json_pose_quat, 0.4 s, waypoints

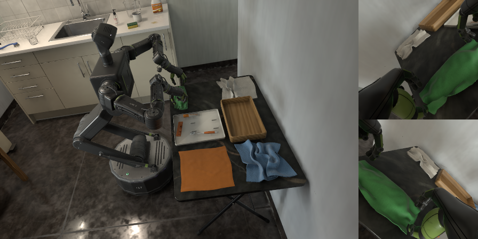R 403 -69 51, 3 0 -100, 98 20 3, 41, tips 15 19 124, 24 76 125, 6 75 125, -10 41 66, -22 39 59. L 401 142 51, 3 0 -100, -99 14 -3, 43, tips 15 -18 124, 24 -76 125, 6 -75 125, -10 -40 66, -21 -39 59. Base. Camera 547 -1335 1029, -10 74 -66, 99 0 -15
{"right": {"position": [0.403, -0.069, 0.051], "rotation": [0.012, 0.632, 0.775, 0.007], "gripper": 0.041, "thumb": [0.015, 0.019, 0.124], "index": [0.024, 0.076, 0.125], "middle": [0.006, 0.075, 0.125], "ring": [-0.010, 0.041, 0.066], "little": [-0.022, 0.039, 0.059]}, "left": {"position": [0.401, 0.142, 0.051], "rotation": [0.011, -0.657, 0.754, -0.010], "gripper": 0.043, "thumb": [0.015, -0.018, 0.124], "index": [0.024, -0.076, 0.125], "middle": [0.006, -0.075, 0.125], "ring": [-0.010, -0.040, 0.066], "little": [-0.021, -0.039, 0.059]}, "base": [0.000, 0.000, 0.000]}

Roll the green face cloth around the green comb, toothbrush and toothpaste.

{"right": {"position": [0.403, -0.069, 0.050], "gripper": 0.051, "thumb": [0.015, 0.010, 0.124], "index": [0.024, 0.083, 0.125], "middle": [0.006, 0.083, 0.125], "little": [-0.021, 0.039, 0.058]}, "left": {"position": [0.403, 0.142, 0.051], "rotation": [0.008, -0.657, 0.754, -0.005], "thumb": [0.015, -0.017, 0.124], "middle": [0.006, -0.076, 0.125], "little": [-0.021, -0.040, 0.058]}}
